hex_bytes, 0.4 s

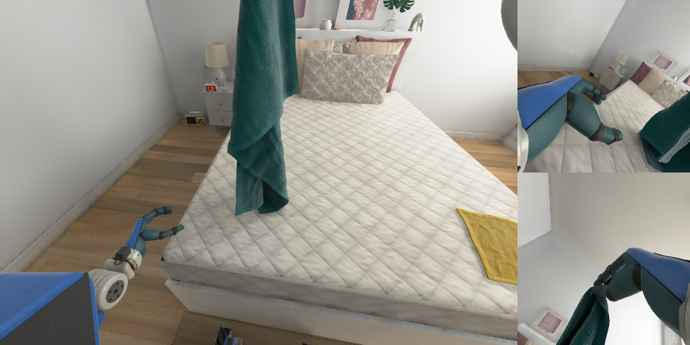R -14 -251 520, 0 17 98, -1 -98 17, 0, tips 13 38 124, 21 46 124, 2 49 125. L -266 499 346, 73 26 64, 66 0 -75, 70, tips 15 -5 124, 21 -89 126, 4 -90 125. Base. Head 9 41. Camera 664, 0 66 75, 100 0 0

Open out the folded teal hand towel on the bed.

8027FE7F8800800800FFF80080080080080080080080080080080080080080080045A800800800800800800800800800800800800800800
